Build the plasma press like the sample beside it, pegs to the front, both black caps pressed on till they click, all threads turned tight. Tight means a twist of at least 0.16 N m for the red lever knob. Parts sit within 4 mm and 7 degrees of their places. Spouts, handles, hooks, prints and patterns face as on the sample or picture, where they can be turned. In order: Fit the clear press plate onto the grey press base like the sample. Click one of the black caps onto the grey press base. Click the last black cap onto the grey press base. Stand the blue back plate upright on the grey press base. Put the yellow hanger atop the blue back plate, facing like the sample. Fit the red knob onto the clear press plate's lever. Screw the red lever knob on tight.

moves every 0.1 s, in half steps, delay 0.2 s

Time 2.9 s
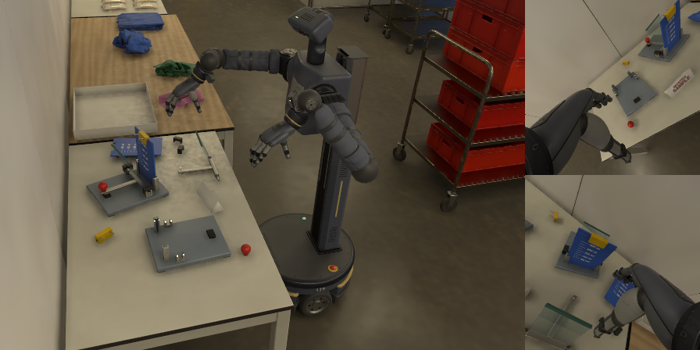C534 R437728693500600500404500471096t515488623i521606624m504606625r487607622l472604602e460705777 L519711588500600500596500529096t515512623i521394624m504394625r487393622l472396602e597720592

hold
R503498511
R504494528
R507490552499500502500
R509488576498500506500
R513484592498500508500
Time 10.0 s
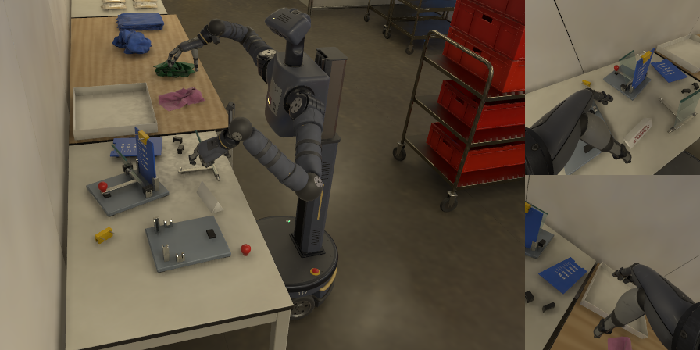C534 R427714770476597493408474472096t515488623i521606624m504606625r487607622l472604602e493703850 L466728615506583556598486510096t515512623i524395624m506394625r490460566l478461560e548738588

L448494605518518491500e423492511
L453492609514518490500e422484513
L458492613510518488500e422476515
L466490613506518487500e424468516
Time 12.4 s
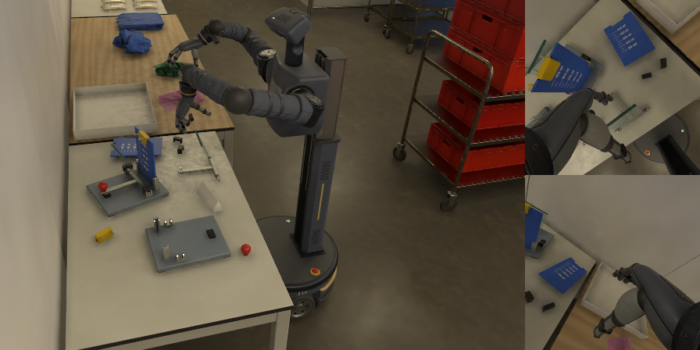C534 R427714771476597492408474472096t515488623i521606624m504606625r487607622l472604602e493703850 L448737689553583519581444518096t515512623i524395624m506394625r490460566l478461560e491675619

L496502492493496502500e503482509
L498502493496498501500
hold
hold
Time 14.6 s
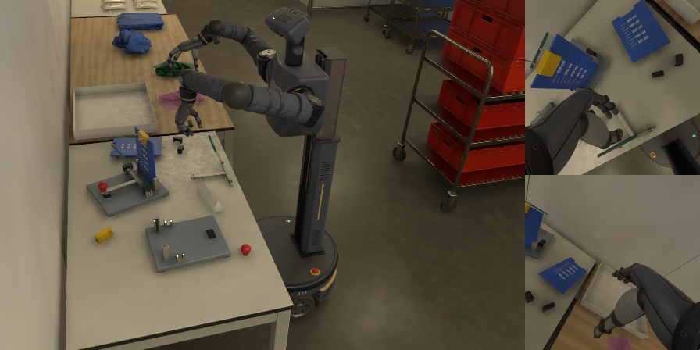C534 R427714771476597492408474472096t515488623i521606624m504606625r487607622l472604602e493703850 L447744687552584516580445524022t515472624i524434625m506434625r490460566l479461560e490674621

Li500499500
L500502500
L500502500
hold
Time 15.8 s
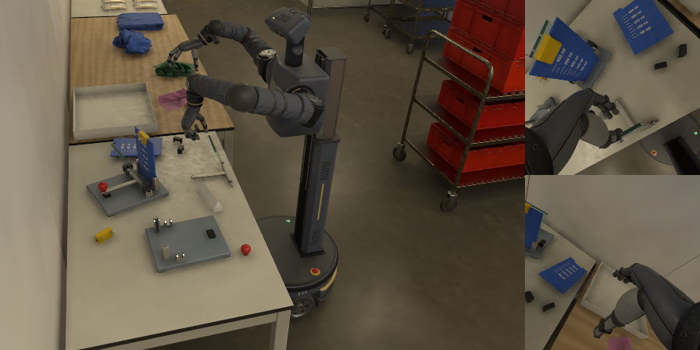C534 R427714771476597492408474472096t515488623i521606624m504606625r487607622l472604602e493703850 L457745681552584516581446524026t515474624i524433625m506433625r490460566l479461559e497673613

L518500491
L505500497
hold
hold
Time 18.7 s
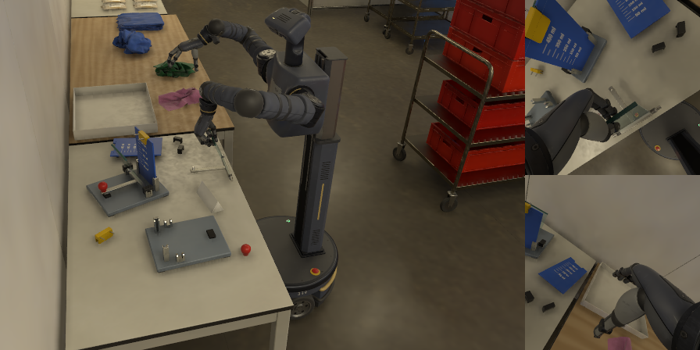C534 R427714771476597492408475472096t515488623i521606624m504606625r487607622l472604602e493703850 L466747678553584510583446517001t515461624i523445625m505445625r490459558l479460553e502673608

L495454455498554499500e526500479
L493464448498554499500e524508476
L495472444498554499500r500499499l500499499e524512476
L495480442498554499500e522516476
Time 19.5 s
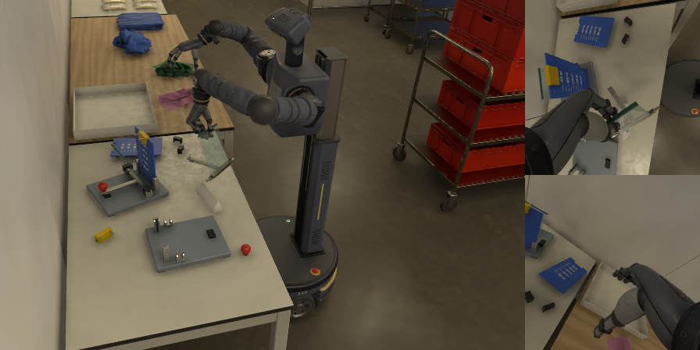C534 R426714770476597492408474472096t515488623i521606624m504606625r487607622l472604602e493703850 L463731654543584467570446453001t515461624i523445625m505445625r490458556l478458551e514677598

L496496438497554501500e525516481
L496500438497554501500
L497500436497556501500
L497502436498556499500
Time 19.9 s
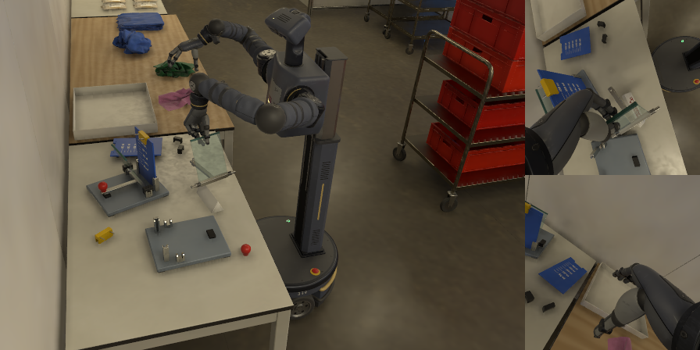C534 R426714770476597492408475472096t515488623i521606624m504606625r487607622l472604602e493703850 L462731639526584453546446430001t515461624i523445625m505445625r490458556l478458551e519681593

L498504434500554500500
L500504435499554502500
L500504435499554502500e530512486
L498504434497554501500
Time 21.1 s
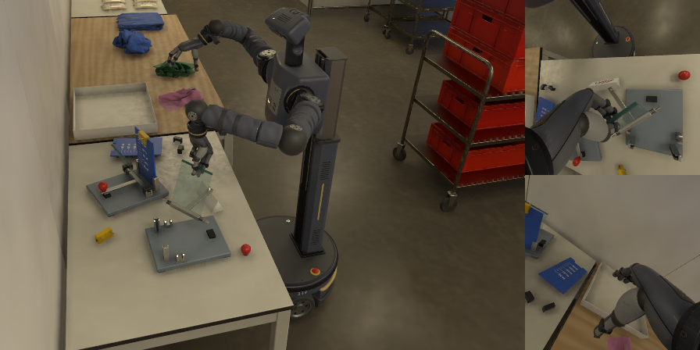C534 R427714770476597492408475472096t515488623i521606624m504606625r487607622l472604602e493703850 L457735595462584461450446432001t515461624i523445625m505445625r490457556l478458551e536693584

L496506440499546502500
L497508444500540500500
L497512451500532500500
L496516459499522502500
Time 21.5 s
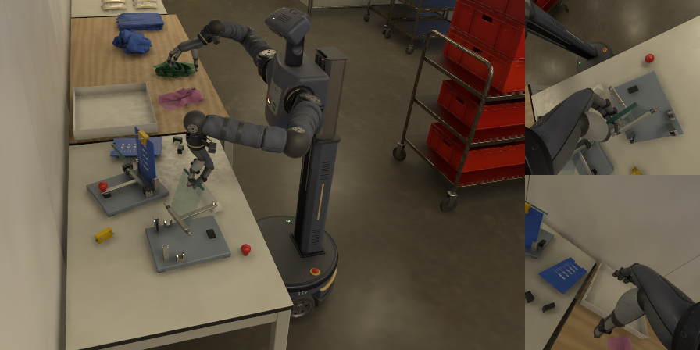C534 R427714770476597493408475472096t515488623i521606624m504606625r487607622l472604602e493703850 L456737582450584478430446454001t515461624i523445625m505445625r490457556l478458551e537694584

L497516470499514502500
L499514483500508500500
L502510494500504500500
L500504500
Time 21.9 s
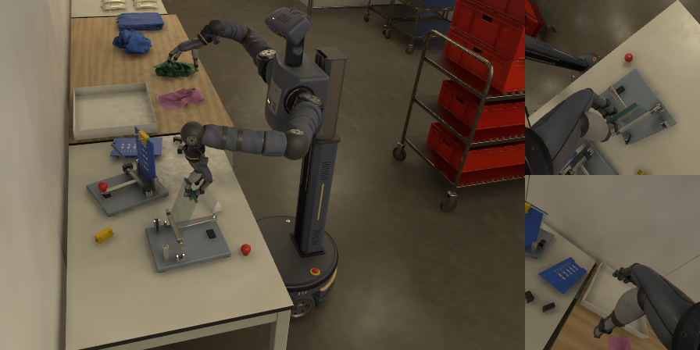C534 R427714770476597493408475472096t515488623i521606624m504606625r487607622l472604602e493703850 L455741574447584486424446465001t515461624i523445625m505445625r490457556l478458551e536696584

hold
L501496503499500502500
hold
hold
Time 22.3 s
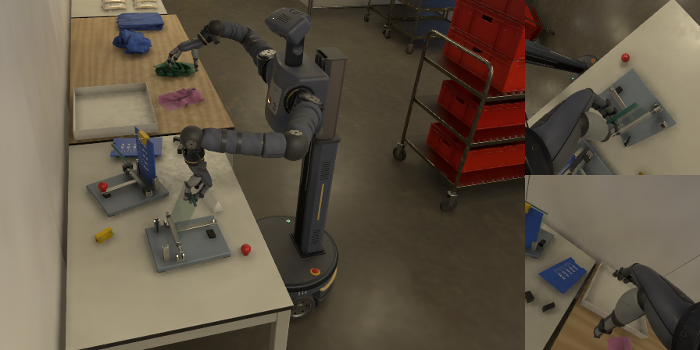C534 R427714770476597493408475472096t515488623i521606624m504606625r487607622l472604602e493703850 L455743573447584487423446466001t515461624i523445625m505445625r490457556l478458551e536696584

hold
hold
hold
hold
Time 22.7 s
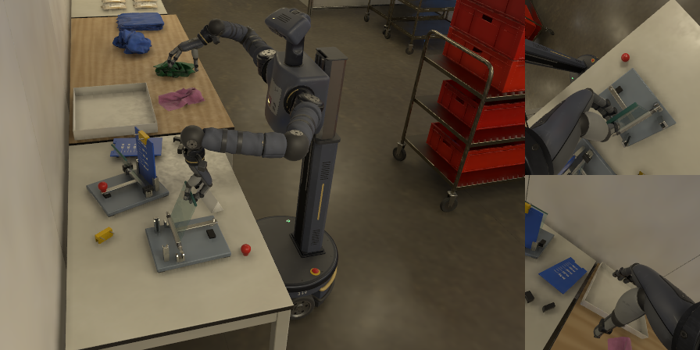C534 R427714770476597493408475472096t515488623i521606624m504606625r487607622l472604602e493703850 L455742573447584487423446466001t515461624i523445625m505445625r490457556l478458551e536696584

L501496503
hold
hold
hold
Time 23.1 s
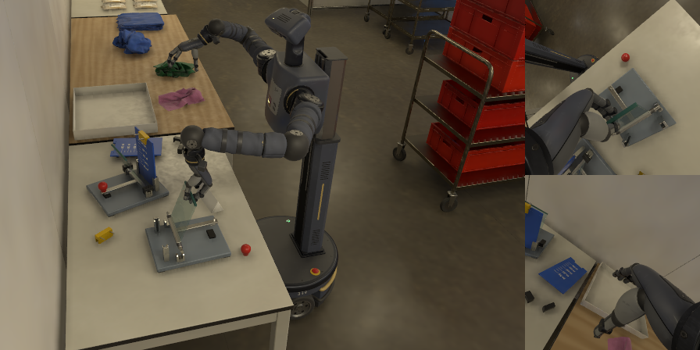C534 R427714770476597493408475472096t515488623i521606624m504606625r487607622l472604602e493703850 L455742574447584487423446466001t515461624i523445625m505445625r490457556l478458551e536696584

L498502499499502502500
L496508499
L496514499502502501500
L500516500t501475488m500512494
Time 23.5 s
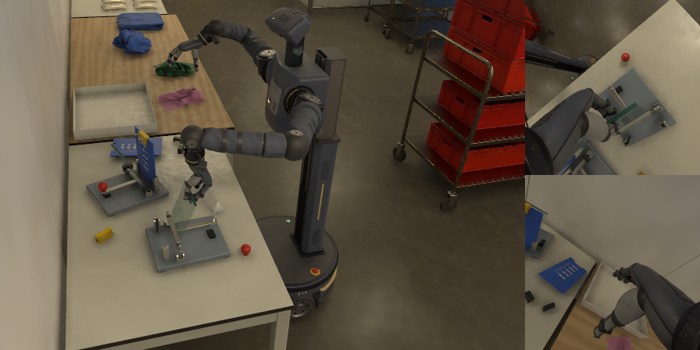C534 R427714770476597493408475472096t515488623i521606624m504606625r487607622l472604602e493703850 L454743573446583487423445466001t515461624i523445625m505445625r490457556l478458551e536696584

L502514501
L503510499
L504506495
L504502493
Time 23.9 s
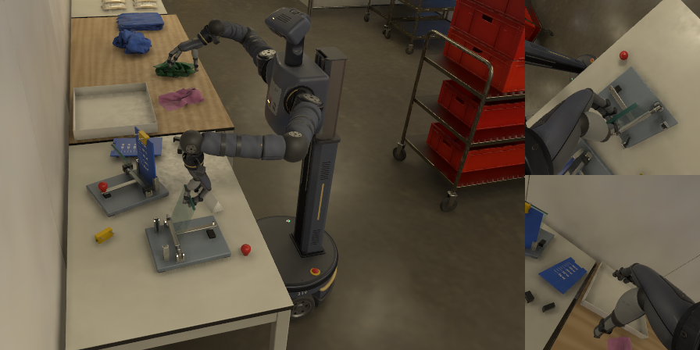C534 R426714770476597493408475472096t515488623i521606624m504606625r487607622l472604602e493703850 L454747573447584488423446466001t514461624i523445625m504445625r490457556l478458551e536698584

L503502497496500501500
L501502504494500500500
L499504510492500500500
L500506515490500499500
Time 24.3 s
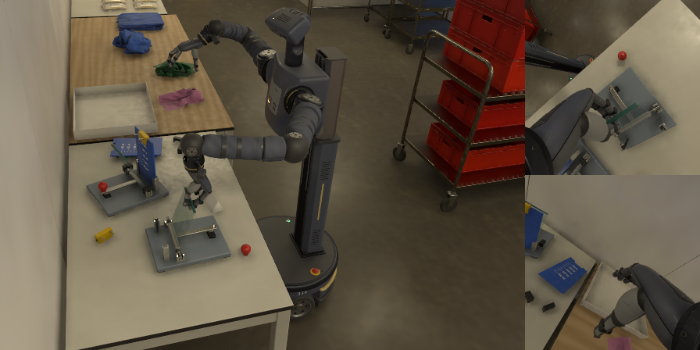C534 R427714770476597493408475472096t515488623i521606624m504606625r487607622l472604602e493703850 L454748572447584487423446467001t514461624i523445625m504445625r490457556l478458551e536698584

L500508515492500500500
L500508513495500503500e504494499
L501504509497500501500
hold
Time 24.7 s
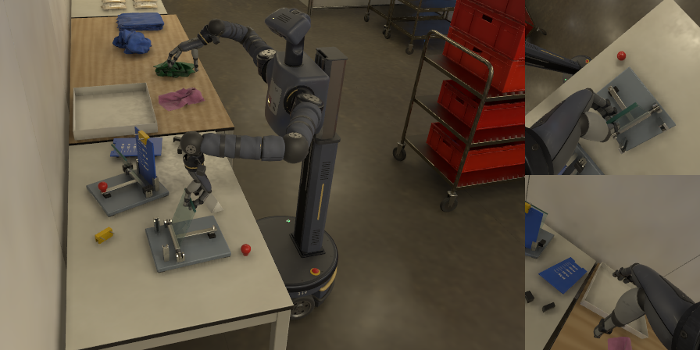C534 R426714770476597493408475472096t515488623i521606624m504606625r487607622l472604602e493703850 L454750575447583482422444470001t514461624i523445625m504445625r490457556l478458551e536698584

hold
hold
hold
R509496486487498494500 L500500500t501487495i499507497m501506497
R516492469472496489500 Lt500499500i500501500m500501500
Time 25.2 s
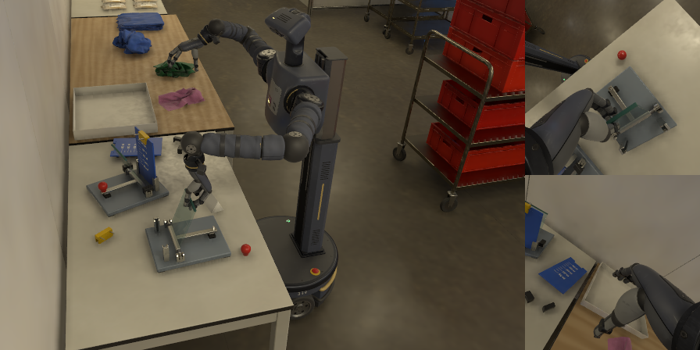C534 R427714770476597493408475472096t515488623i521606624m504606625r487607622l472604602e493703850 L454751575447583481423444471001t514461624i523445625m504445625r490457556l478458551e536697584

R528480452455496482500 Lt500501500i500498500m500498500
R539468437441496473500 L500498500t500502500i500497500m499497500
R545450430429496467500 L502496501t500503500i500496500m499496500
R548436433420496460500 L502494501t500508500i500492500m500492500r500501502l500501501
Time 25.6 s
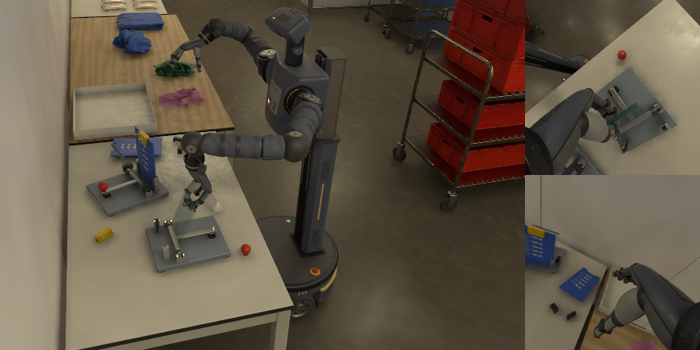C534 R433710759489592462405479476096t515488623i521606624m504606625r487607622l472604602e495703850 L454751575447583481423444471006t514463624i523443625m504443625r490457556l478458551e536697584

R547420444418498455500 L506490502t500508500i500492500m501492500r500500504l501503503
R541410456418500453500 L508482502t501506500m502495500r500501503l500501504
R534400471420500454500 L513462506r500503504l500501503
R528394484421500452500 L520444509r500502504l500499504
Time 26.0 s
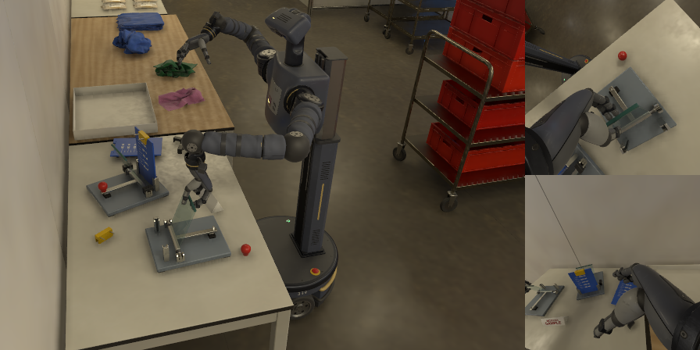C534 R444692745514553417402498482096t515488623i521606624m504606625r487607622l472604602e500702852 L455748576447583481423444471022t514471624i523434625m505434625r490458559l478460554e537697583

R519392500421500450500e518504504 L526434510i501500500r500502504l501501504
R510392514424500449500 L528432511r500500502l501501504
R502394528424500449500 L520442509r500500502
R494398540424498447500 L513460506
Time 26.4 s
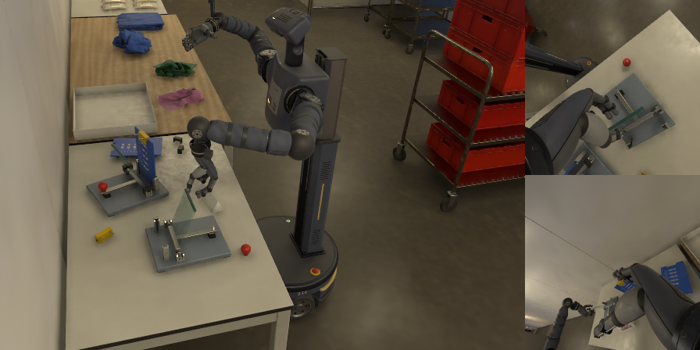C534 R449666743522491403406523476096t515488623i521606624m504606625r487607622l472604602e504703853 L460735578447582481423443471023t515472624i524434625m506434625r490460564l479461559e541694583

R486404552424498447500 L508480502r500500502
R478412564424498447500
R472424575424496447500 L500500500
R466434582424494447500
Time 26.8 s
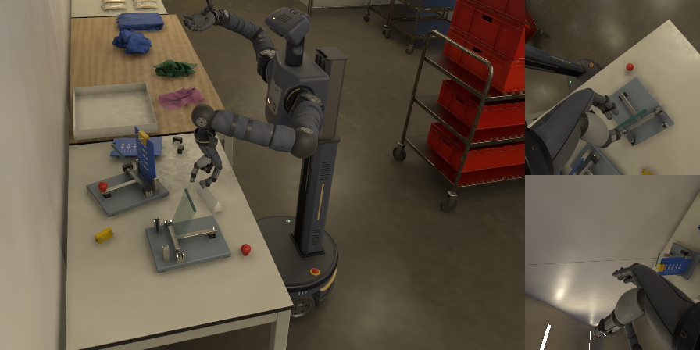C534 R445642756507434425419540457096t515488623i521606624m504606625r487607622l472604602e509704854 L462729579447583481423444471023t515472624i524434625m506434625r490460566l479461560e542693583

R462450589426494449500
R460464594426494449500
R459478598424494449500
R456494599424494449500
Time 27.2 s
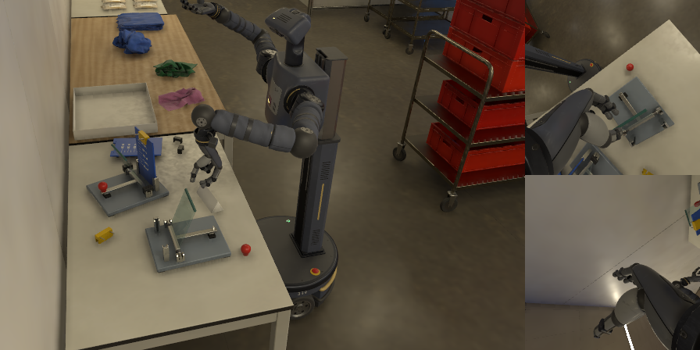C534 R436630777477407472437536431096t515488623i521606624m504606625r487607622l472604602e511707854 L462729579447583481423444471023t515472624i524434625m506434625r490460566l479461560e542693583

R457510597424494449500
R458524594423494451500
R463540589423494451500
R467554584423494451500
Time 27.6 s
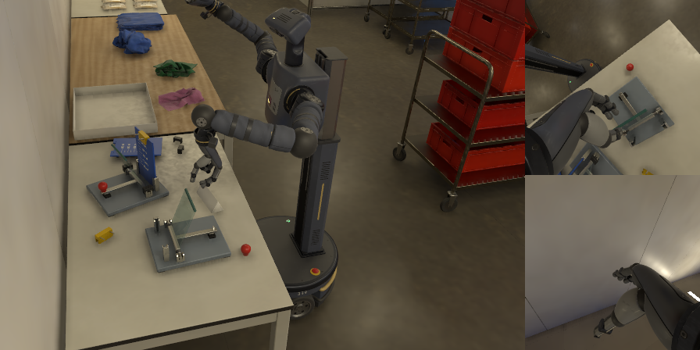C534 R425632800442421523451511414096t515488623i521606624m504606625r487607622l472604602e514710854 L462729579447583481423444471023t515472624i524434625m506434625r490460566l479461560e542693583

R472566575423496451500
R479576567423498451500
R487586555423498451500
R495594542423498451500
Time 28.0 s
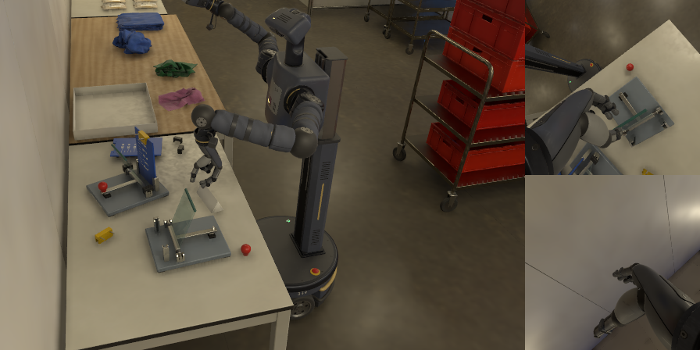C534 R418648818420471553452478415096t515488623i521606624m504606625r487607622l472604602e519710854 L462729579447583481423444471023t515472624i524434625m506434625r490460566l479461560e542693583

R503598530424500449500
R513602519424500449500e517510499
R525604506426500447500 Le502494501
R535602494428502444500
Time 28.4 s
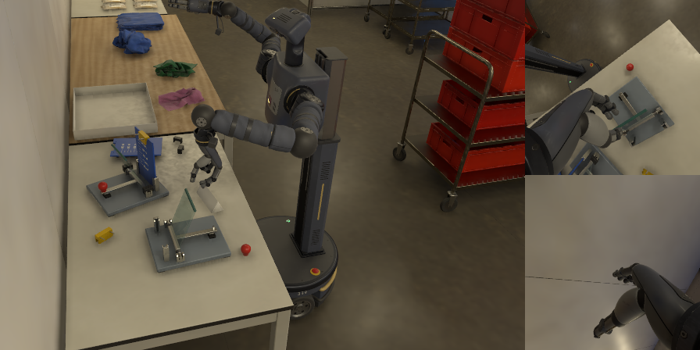C534 R418672826421534551439454435096t515488623i521606624m504606625r487607622l472604602e524711854 L462729579447583481423444471023t515472624i524434625m506434625r490460566l479461560e542693583

R550604482430502442500e526504496
R559606472433502441500e535510496
R562598469440502443500e539508496
R560586471450500451500e538510493
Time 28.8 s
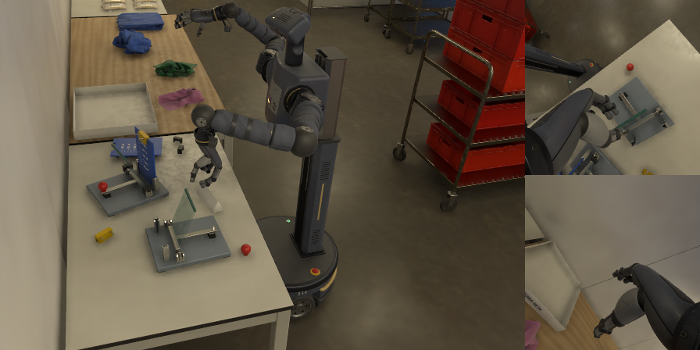C534 R429697821447583519418457461096t515488623i521606624m504606625r487607622l472604602e531713853 L462729579447583481423444471023t515472624i524434625m506434625r490460566l479461560e542692583

R548566475465500464500e532510493 L500498500
R533544483479500474500e522504496
R516522490490500486500e509500499
R505506497e498502499
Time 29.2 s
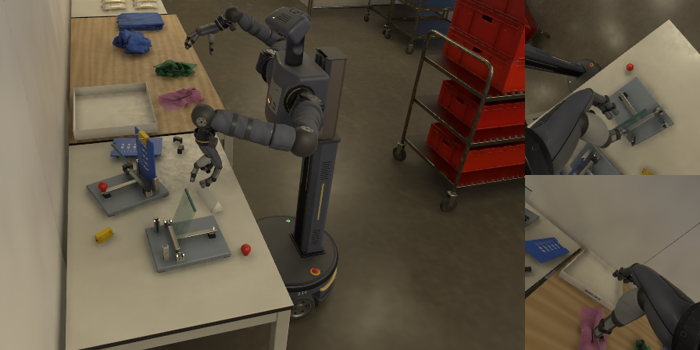C534 R441713815473596494408473472096t515488623i521606624m504606625r487607622l472604602e538715852 L462729579447583481423444471023t515472624i524434625m506434625r490460566l479461560e542692583

Re502502501
hold
hold
hold
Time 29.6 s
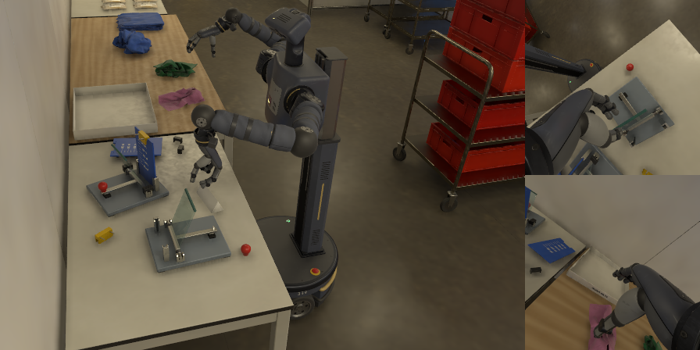C534 R442714814475597493407474472096t515488623i521606624m504606625r487607622l472604602e538715852 L462729579447583481423444471023t515472624i524434625m506434625r490460566l479461560e542692583

hold
hold
hold
L501502498
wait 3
B500500495
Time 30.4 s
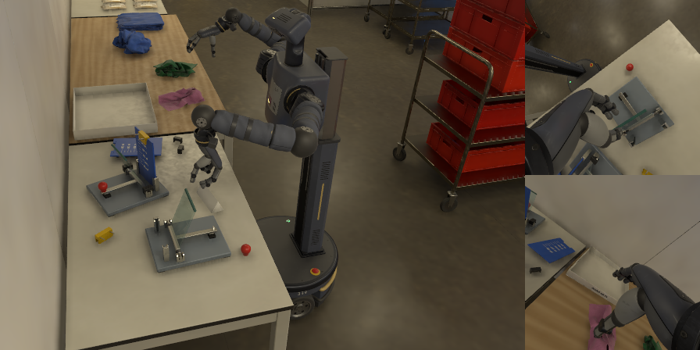C534 R442714814475597493407474472096t515488623i521606624m504606625r487607622l472604602e538715852 L462730578447583481423444471023t515472624i524434625m506434625r490460566l479461560e542693583

B500500482
L497498501 B500500464
R501502504 L496498505 B500500448
B500500440
L499500504 B500500440
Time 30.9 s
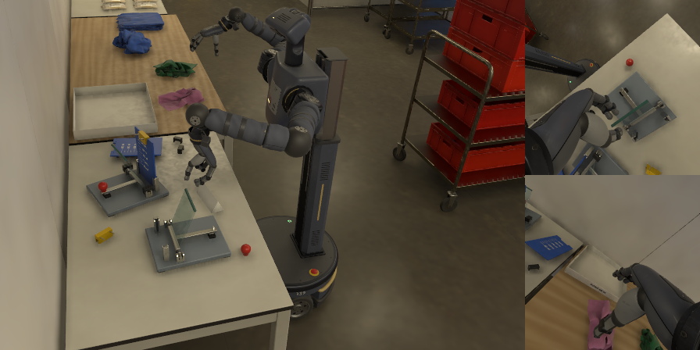C534 R449713822475597495406474479096t515488623i521606624m504606625r487607622l472604602e551715853 L452729585446583485421444476023t515472624i524434625m506434625r490460566l479461560e529692585

L500500500 B500500448
B500500461
L501500496 B500500480
L501500496
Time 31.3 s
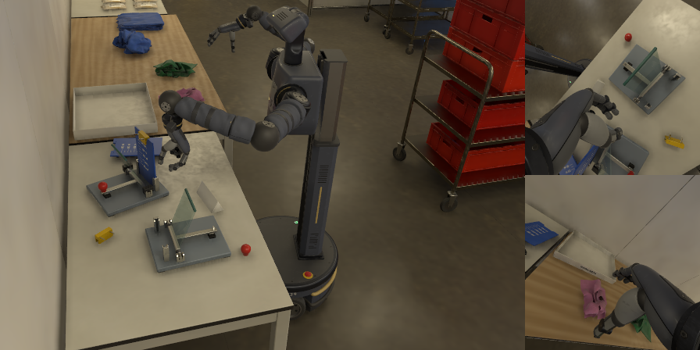C534 R467714839474597499404474495096t515488623i521606624m504606625r487607622l472604602e572715851 L430729605444583494418444490023t515472624i524434625m506434625r490460566l479461560e507692591

R497500497 L503500497
hold
hold
R502500501
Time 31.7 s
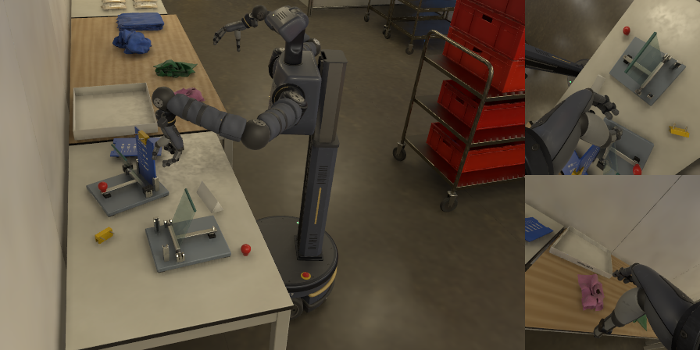C534 R469714840474597500403474497096t515488623i521606624m504606625r487607622l472604602e572715851 L428729607444583495418444492023t515472624i524434625m506434625r490460566l479461560e506693591

L500500500
hold
hold
hold
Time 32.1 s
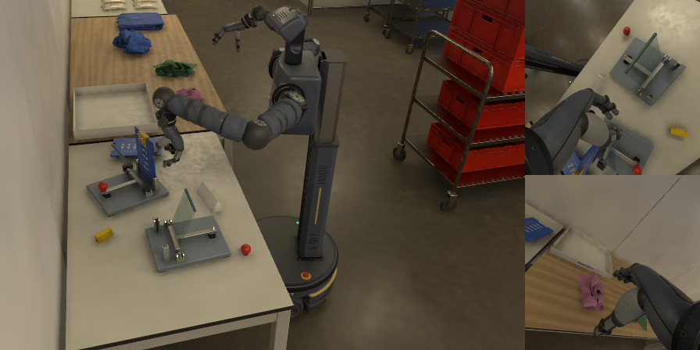C534 R469714840474597500403474497096t515488623i521606624m504606625r487607622l472604602e572715851 L428729607444583495418444492023t515472624i524434625m506434625r490460566l479461560e506693591

hold
Lt500502501i500497501m500500499
Lt500511502i499487503m500510492
Lt500524502i497473502m499519476
Lt500532499i494469498m500519462
Lt500528496i494476495m500510463
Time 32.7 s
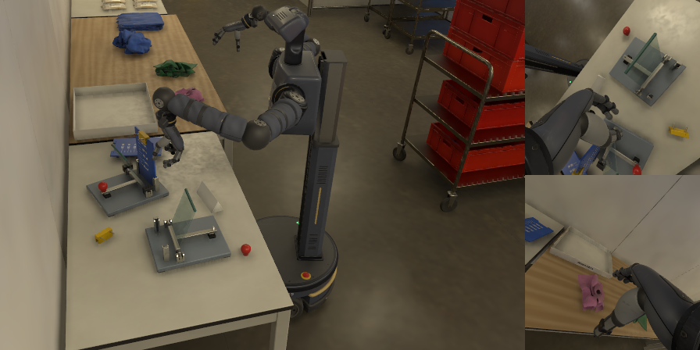C534 R469714840474597500403474497096t515488623i521606624m504606625r487607622l472604602e573715851 L428730607444583495418444492032t515480626i524424628m506441619r490460566l479461560e506693591

Li495488496m501503479
Li496495498m501502492
Li498497499m500500495
Lt500498501i499501500
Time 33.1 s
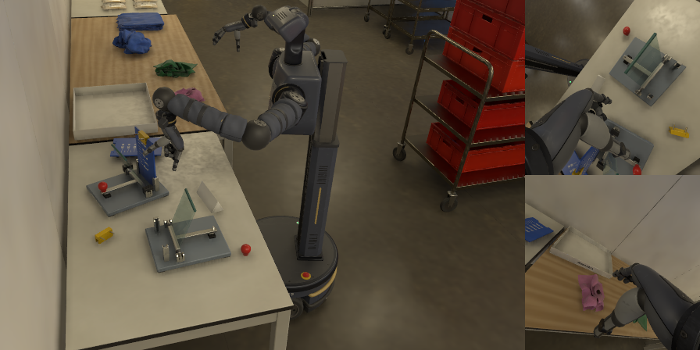C534 R469714840474597500403474497096t515488623i521606624m504606625r487607622l472604602e573715851 L428730607444583495418444492069t515511623i517397625m506457578r490460566l479461560e506693591

L501490504t500486501i500511501m500499498
L499474510500498500500t500484501i500512501
L499464531499494497500t500487500i500513500
L497466562497488495500t500488500i500512500
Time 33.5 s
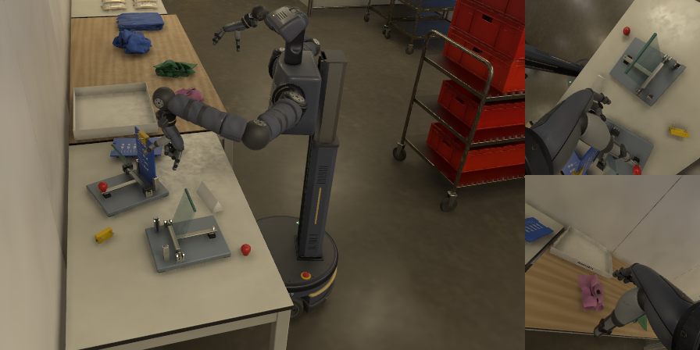C534 R469714840474597500403474497096t515488623i521606624m504606625r487607622l472604602e573715851 L428728608444583495418444492058t515503624i515404625m506456574r490460566l479461560e506692591

L498480587497480491500t500488500i500512500
L495496601495472488500t500493500i500504500e444474537
L494510605496468486500t501485499i501512499m500500497r500499498l500500498e440474544
L494516605497468484500t501500500i500502500m501500500r500499500l500499500
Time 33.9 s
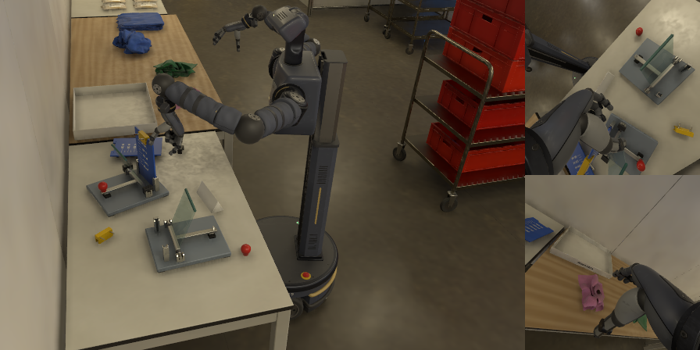C534 R469714840474597500403474497096t515488623i521606624m504606625r487607622l472604602e573715851 L428722622449585487417448483035t515487624i515419625m506456574r490460566l479461560e496687597

L495522603499466483500t501490499i501513499m500500499r500500499l500500499
L495526603501466484500t499504500i499497500m500500502r500500501l500500501
L495526603500466485500t499503500e445494556
L495526601500466485500m500500501
